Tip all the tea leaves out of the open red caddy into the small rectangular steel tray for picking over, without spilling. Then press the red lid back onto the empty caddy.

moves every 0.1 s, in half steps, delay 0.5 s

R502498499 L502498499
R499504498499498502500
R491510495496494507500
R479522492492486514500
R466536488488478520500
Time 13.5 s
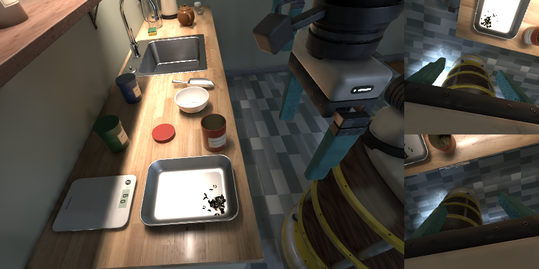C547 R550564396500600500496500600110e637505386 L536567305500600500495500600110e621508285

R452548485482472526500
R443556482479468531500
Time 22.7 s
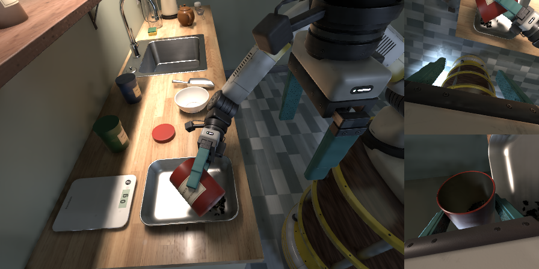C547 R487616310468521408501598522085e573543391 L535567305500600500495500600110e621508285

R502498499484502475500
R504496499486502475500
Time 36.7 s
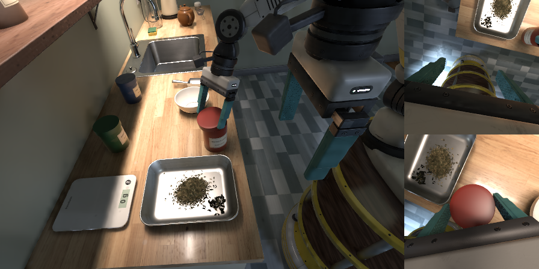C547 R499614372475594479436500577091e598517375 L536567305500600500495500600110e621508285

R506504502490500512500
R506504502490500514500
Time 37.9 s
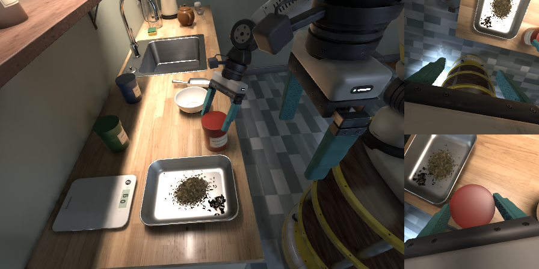C547 R501619374462587468436500577091e603515383 L536567305500600500495500600110e621508285

R499530496
hold
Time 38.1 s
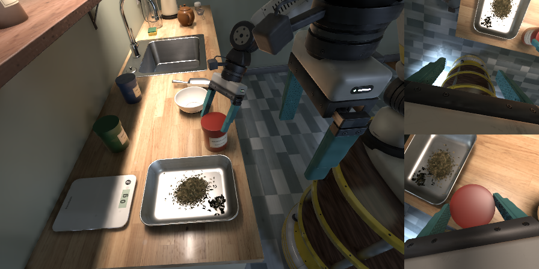C547 R501620374461587468436500577091e602516383 L536567305500600500495500600110e621508285

hold
hold
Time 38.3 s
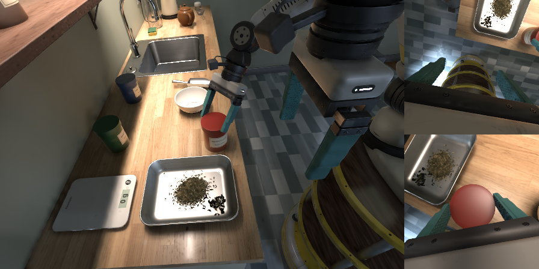C547 R501620374461586468436500577092e602516383 L536567305500600500495500600110e621508285

R502510499
R506498502502502499519
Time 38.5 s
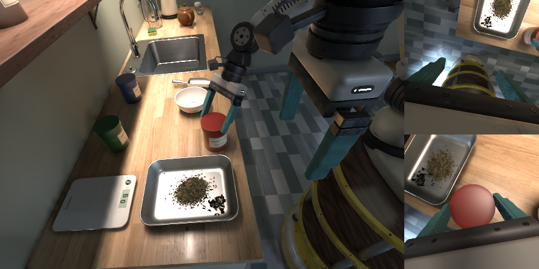C547 R501620374461586468436500577092e602516384 L536567305500600500495500600110e621508285

R506496502
R506496500500500500500
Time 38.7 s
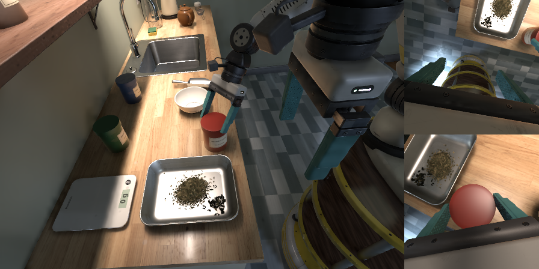C547 R501621374461586468436500577091e602516384 L536567305500600500495500600110e621508285

R504496499
hold
hold
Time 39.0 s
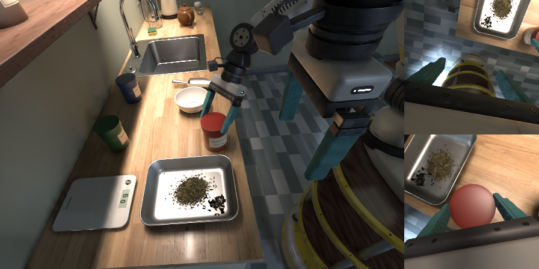C547 R501621374461586468436500577091e602516384 L535567305500600500495500600110e621508285

R502496501
R502488501
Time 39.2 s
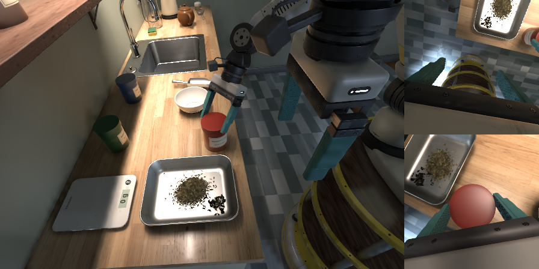C547 R501621374461587469437500578091e602516383 L535567305500600500495500600110e621508285

R502476499
R504458499
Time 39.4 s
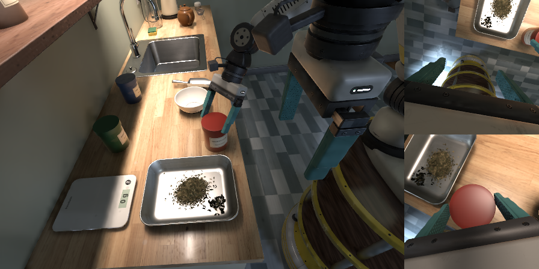C547 R501620374461587468437500577110e602515383 L536567305500600500495500600110e621508285

R504442501
R509432505
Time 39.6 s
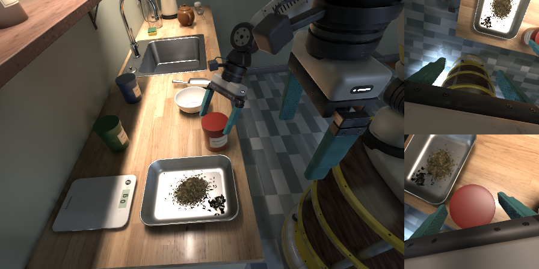C547 R501620374461587468437500577110e603515383 L536567305500600500495500600110e621508285

R516430509
R521432514
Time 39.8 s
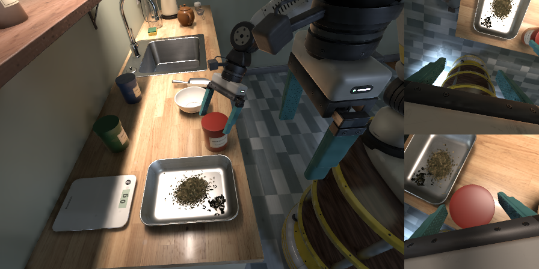C547 R501619374461587468437500577110e603515383 L536567305500600500495500600110e621508285

R522438517
R520454512
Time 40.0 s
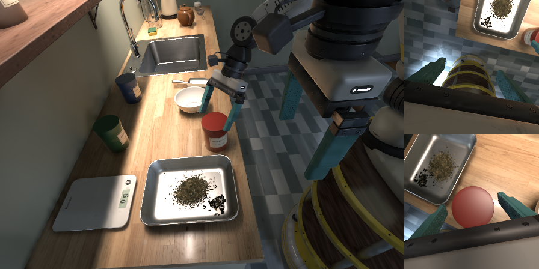C547 R501614374461587468437500577110e606513383 L536567305500600500495500600110e621508285

R512470508
R505484504
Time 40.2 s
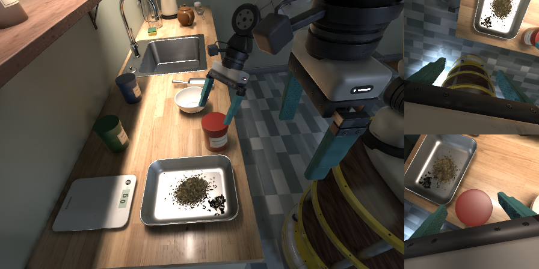C547 R502608374461587468437500577110e608512383 L536567305500600500495500600110e621508285

hold
hold
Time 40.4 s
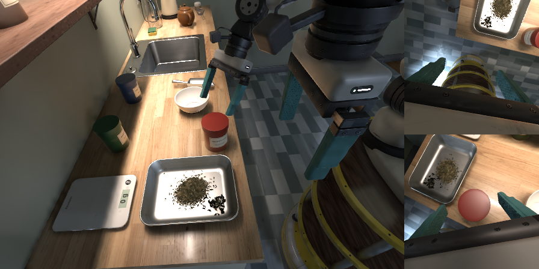C547 R504600376461587469437500577110e612511383 L536567305500600500495500600110e621508285

hold
hold
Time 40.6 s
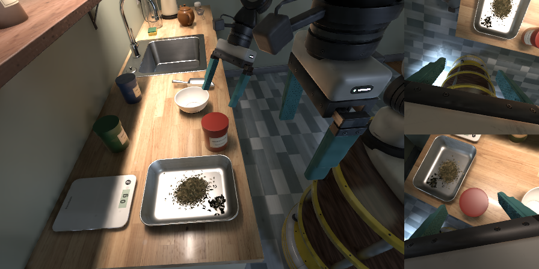C547 R506594378461587468437500577110e616509384 L536567305500600500495500600110e621508285

hold
hold
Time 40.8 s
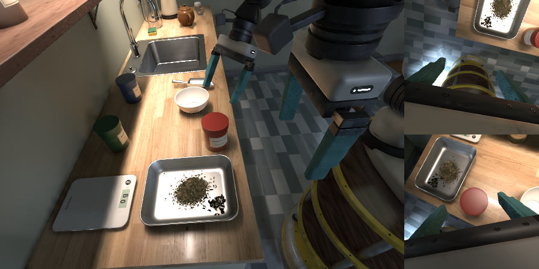C547 R506593378461587468437500577110e616509384 L536567305500600500495500600110e621508285

hold
hold
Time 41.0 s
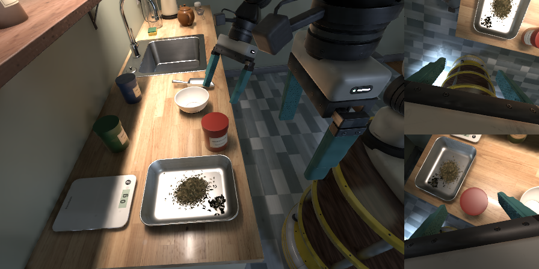C547 R506593378461587468437500577110e616509384 L535567305500600500495500600110e621508285

hold
hold
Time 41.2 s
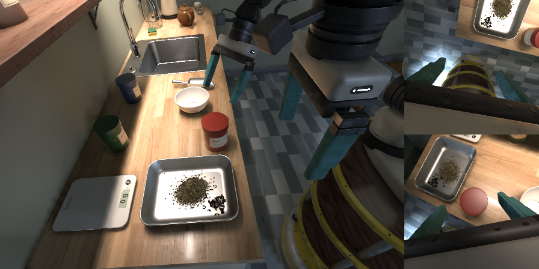C547 R506593378461587468437500577110e616509384 L535567305500600500495500600110e621508285

hold
hold
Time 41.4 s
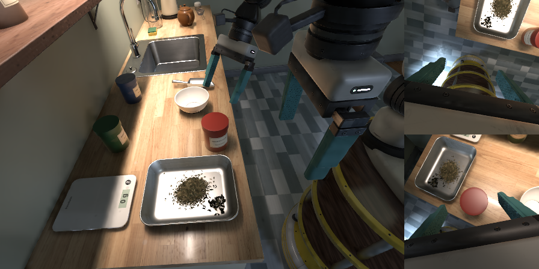C547 R506593378461587468437500577110e616509384 L535567305500600500495500600110e621508285

hold
hold
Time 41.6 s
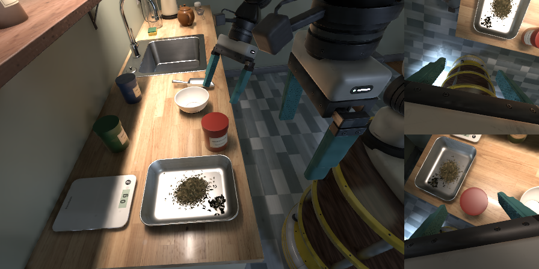C547 R506593378461587468437500577110e616509384 L535567305500600500495500600110e621508285

done
